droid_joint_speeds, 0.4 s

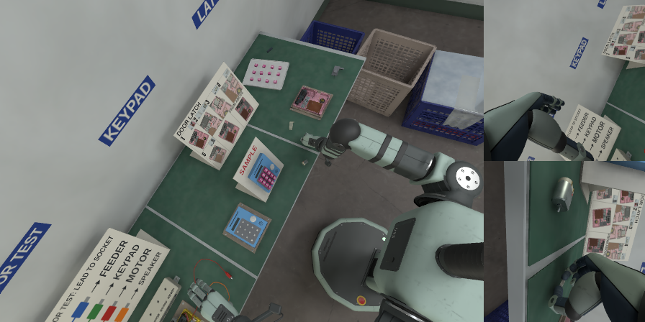R joints 104 0 -9 106 21 48 -18, 507 -366 3, 17 -65 -74, 97 26 0, 8, tips 16 24 91, 15 51 92, 6 37 58, -9 34 52. L joints 151 76 73 120 71 12 -63, 494 345 432, 49 16 -86, -86 21 -46, 81, tips 13 10 103, 18 -89 104, 3 -89 105, -11 -90 102. Torso joints 728. Base. Camera 363 162 1093, 33 -23 -91, -86 -48 -19

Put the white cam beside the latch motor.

[0.00, 0.00, 0.00, 0.00, 0.00, 0.00, 0.00, 0.89, 0.001, -0.006, 0.002, 0.000, 0.007, 0.002, 0.000, 0.000, 0.000, 0.000, 0.000, 0.000, 0.00, 0.00, 0.00, 0.00, 0.00, 0.00, 0.00, 0.00, 0.000, 0.000, 0.000, 0.000, 0.000, 0.000, 0.000, 0.000, 0.000, 0.000, 0.000, 0.000, 0.000, 0.000, 0.000, 0.000]
